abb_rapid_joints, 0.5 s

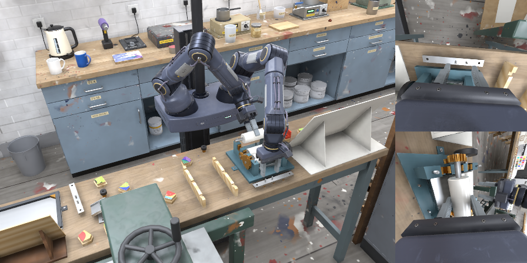R joints -33 58 23 119 -111 66 49, 414 71 115, 74 1 -67, 67 0 74, 43. L joints -15 67 4 58 -26 63 30, 605 30 71, 0 0 -100, 0 -100 0, 52. Torso joints 584. Base. Camera 1437 -579 964, -77 29 -57, 38 92 -5
T_ROB_R: MoveAbsJ [-33.1,57.6,22.9,119.3,-110.7,66.5,49.5], vmax, fine, tool0;
T_ROB_R: g_MoveTo 43.2;
T_ROB_L: MoveAbsJ [-15.2,67.3,3.7,57.9,-25.6,63.2,30.1], vmax, fine, tool0;
T_ROB_L: g_MoveTo 52.4;
Set_torso [584.3];
Set_base [0.0,0.0,0.0];

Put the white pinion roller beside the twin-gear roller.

T_ROB_R: MoveAbsJ [-32.3,63.8,21.6,118.5,-116.2,68.6,54.3], vmax, fine, tool0;
T_ROB_R: g_MoveTo 33.2;
T_ROB_L: MoveAbsJ [-14.3,71.0,2.9,57.9,-26.1,59.5,30.3], vmax, fine, tool0;
Set_base [0.1,0.1,0.0];
